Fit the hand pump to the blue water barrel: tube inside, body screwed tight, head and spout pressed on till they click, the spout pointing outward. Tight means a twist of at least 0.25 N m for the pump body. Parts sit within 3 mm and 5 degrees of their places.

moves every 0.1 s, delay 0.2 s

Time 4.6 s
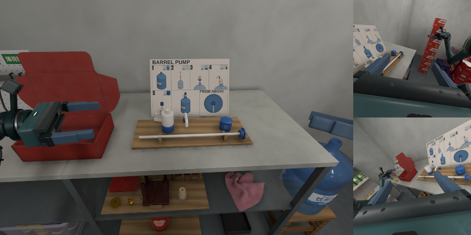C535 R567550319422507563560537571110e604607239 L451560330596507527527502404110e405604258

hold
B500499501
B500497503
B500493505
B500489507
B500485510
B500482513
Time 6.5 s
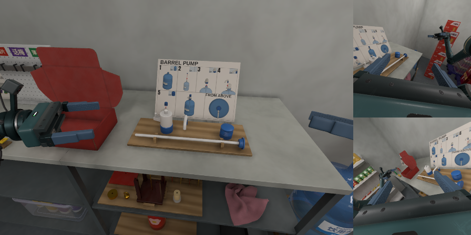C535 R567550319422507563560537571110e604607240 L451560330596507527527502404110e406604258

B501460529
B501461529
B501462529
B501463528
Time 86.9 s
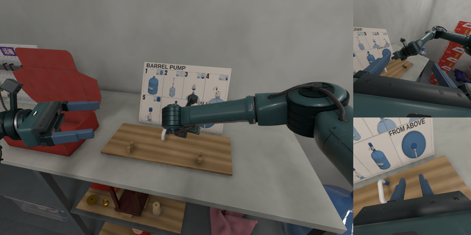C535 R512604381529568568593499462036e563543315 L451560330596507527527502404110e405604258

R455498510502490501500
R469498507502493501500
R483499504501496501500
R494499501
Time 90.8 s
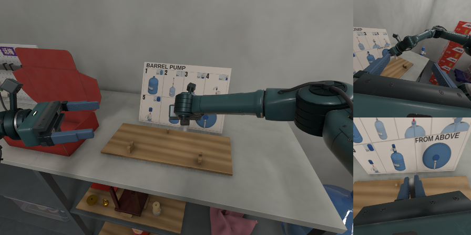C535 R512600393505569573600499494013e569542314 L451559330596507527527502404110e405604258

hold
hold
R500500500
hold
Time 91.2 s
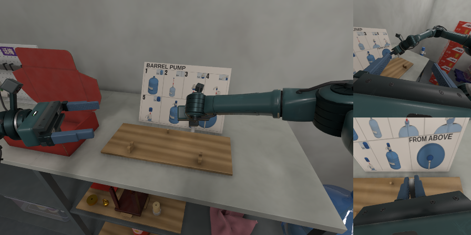C535 R517600391503570572600499497013e575541313 L451559330596507527527502404110e405604258

hold
B499497495
B497491486
B494484475
B491478465
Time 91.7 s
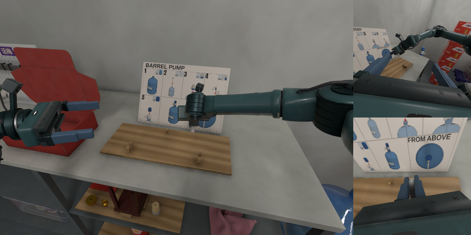C535 R517600391503570572600499497013e575541314 L452560330596507527527502404110e405604257

B488473457
B487469451
B486467447
B485466445
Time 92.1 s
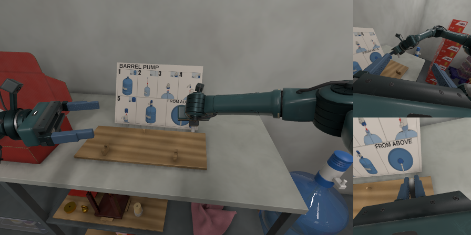C535 R517600391503570572600499497013e572541315 L452560330596507527527502404110e403604256

B485466445
B486467447
B488470451
B489474458
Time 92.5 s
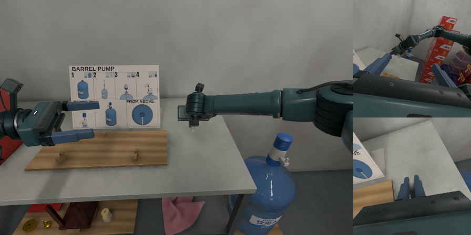C535 R517600391503570572600499497013e571541315 L451559330596507527527502404110e403604256

B491479466
B494485475
B497491485
hold
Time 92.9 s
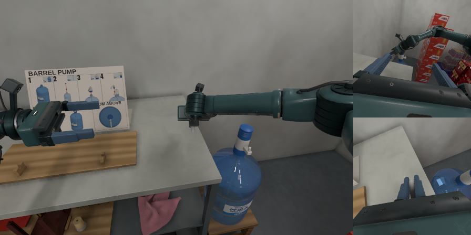C535 R517600391503570572600499497013e573541314 L451559330596507527527502404110e404604257

hold
hold
hold
hold
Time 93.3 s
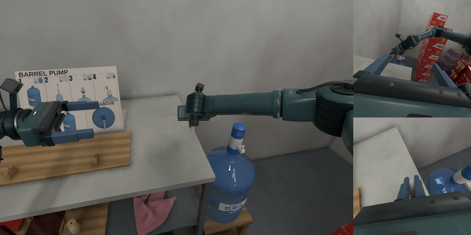C535 R517600391503570572600499497013e575541313 L452559330596507527527502404110e405604258

R519504496500498500500
R538509492499497500500
R548511489499496500500
R545511487499495500500
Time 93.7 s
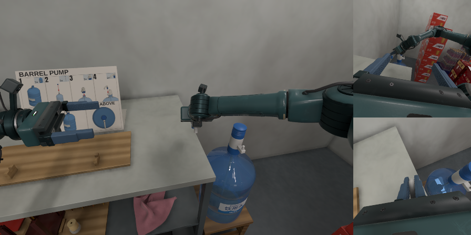C535 R522601390502570572600498499013e578541312 L452560330596507527527502404110e406604258

R543510483500494500500e543500477
R543509481500493500500e543499473
R543508482500492501500e541499470
R543509484500492501500e538501468
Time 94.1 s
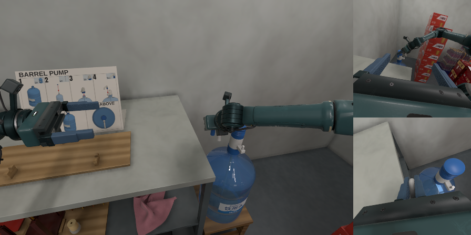C535 R539606385497570571600499505013e597543304 L451560330596507527527502404110e405604258

R541508489501493501500e530501471
R538508494501494501500
R531507498500495500500
R525505500500496500500
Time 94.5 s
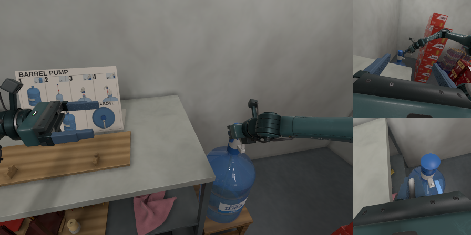C535 R559609378487570571598500518013e613542292 L451559330596507527527502404110e405603258

R516504500
R510503500
hold
hold
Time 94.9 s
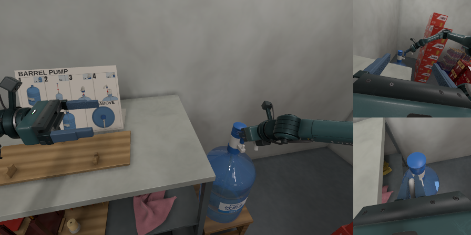C535 R568611378484569570597500522013e618542286 L451558330596507527527502404110e405603258

hold
R503503503
R507506506501501500500
R509508507
R508508507
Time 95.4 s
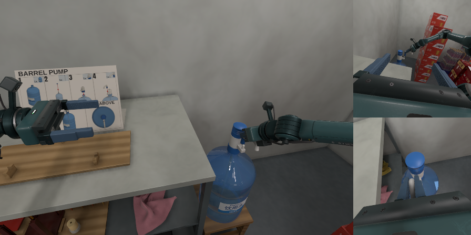C535 R570612378484570570598500522013e619542285 L451558330596507527527502404110e405603258

R505505504
hold
hold
R501500500
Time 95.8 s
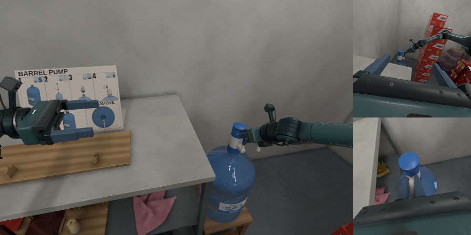C535 R573615381485569571598500521013e618544286 L451558330596507527527502404110e405603258

hold
R500503500500501499500
R500507500
R499511500
R500512500500501500500
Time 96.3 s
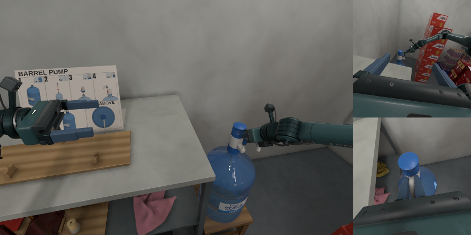C535 R573615381485569571598499521013e618544286 L451558330596507527527502404110e405603258

R500510500
hold
hold
hold
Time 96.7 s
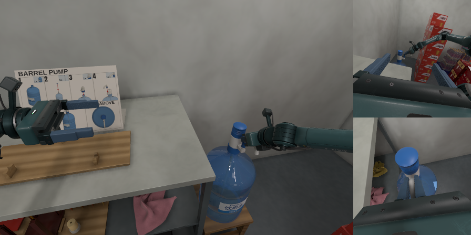C535 R573620381487569571598499520013e617547287 L451558330596507527527502404110e405603258

R500504500e498499502
R500508500
R500510500
R500511500
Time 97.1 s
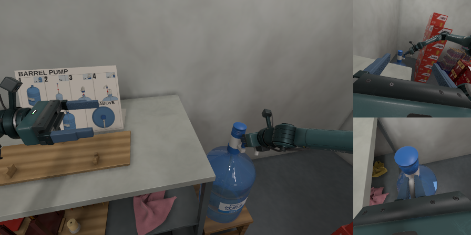C535 R573621381487569571598499520013e617548288 L451559330596507527527502404110e405604258

R500512500500500500500
R500516500
R500516500
hold
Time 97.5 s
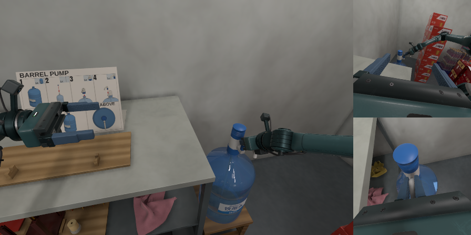C535 R573624381487568572598498520013e616550289 L451560331596507527527502404110e406604258

hold
hold
R501507500
R501500500
R500498500
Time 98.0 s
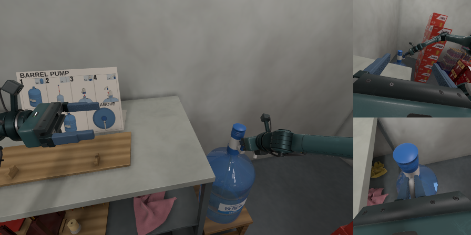C535 R573624382487568572598498520013e616551289 L452560331596507527527502404110e406604258

hold
hold
hold
R500498499500500500513
hold
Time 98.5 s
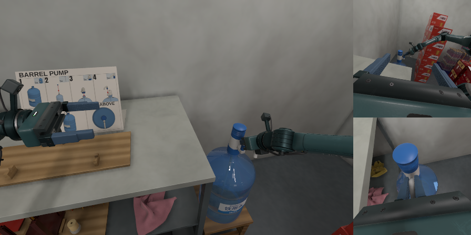C535 R573624381486569572598499520013e617550287 L451560330596507527527502404110e405604258

R500499499499500499500
hold
hold
hold
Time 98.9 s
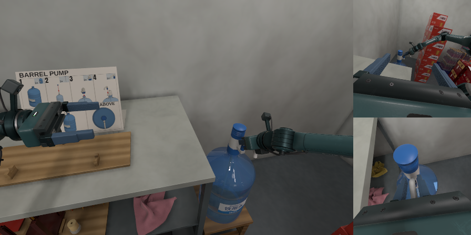C535 R573623381486569572598499520026e617550287 L451560330596507527527502404110e405604258

hold
R502489492
R503478485e512488486
R504473481e515487481
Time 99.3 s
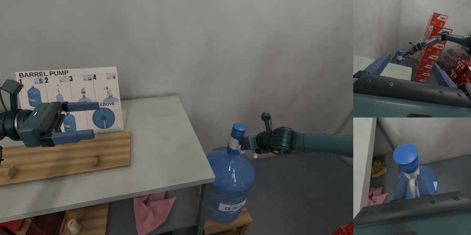C535 R573623381487569571598498520026e617549288 L451560330596507527527502404110e405604258

R503474480500500500534e514488479 Le501501501
R501472477
R498470473
R492469467
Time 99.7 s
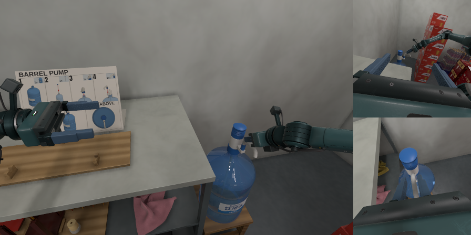C535 R574611372487569571598499520033e622544280 L451559330596507527527502404110e405604258

R488470464
R486470462
R486473464500500499500
R491483477
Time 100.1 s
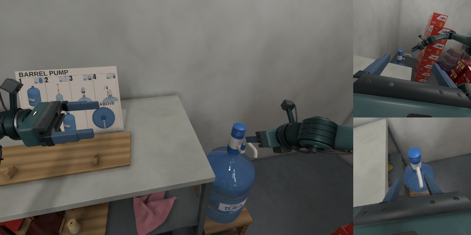C535 R571600360486569571598499520060e628542269 L451559330596507527527502404110e406604258

hold
hold
hold
hold
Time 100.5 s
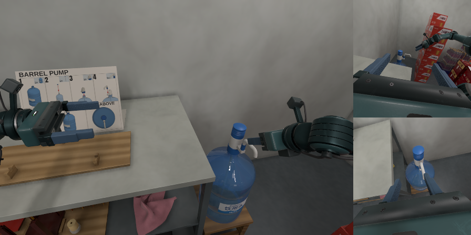C535 R567592350487569571598498520060e631542263 L451559330596507527527502404110e406604258

hold
hold
hold
hold
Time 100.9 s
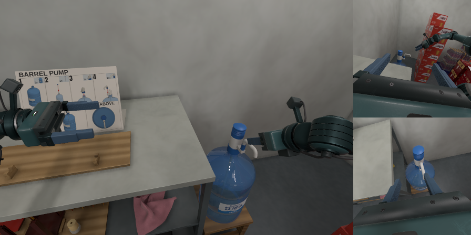C535 R567593350487569571598498520060e631542263 L451559330596507527527502404110e406604258

hold
hold
hold
hold
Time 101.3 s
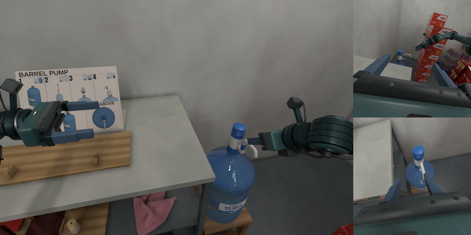C535 R567593350487569571598498520060e631542263 L451559330596507527527502404110e406604258

done
